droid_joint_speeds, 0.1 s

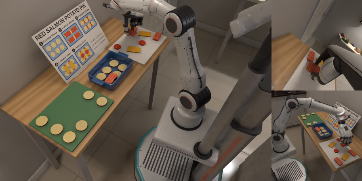R joints 27 23 86 -61 75 65, 571 -403 86, -1 -1 -100, -13 -99 1, 19, tips 21 38 177, 22 96 178, 10 62 97, -14 58 86, -30 57 78. Torso joints 391. Base. Camera 97 678 909, 23 -59 -77, -92 -39 3

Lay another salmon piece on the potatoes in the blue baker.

[-0.02, -0.26, 0.33, 0.19, -0.35, -0.16, 0.97, 0.000, 0.000, 0.000, 0.000, 0.000, 0.000, 0.000, 0.000, 0.000, 0.000, 0.000, 0.000, 0.000, 0.000, 0.000, 0.000, 0.000, 0.000, 0.00]
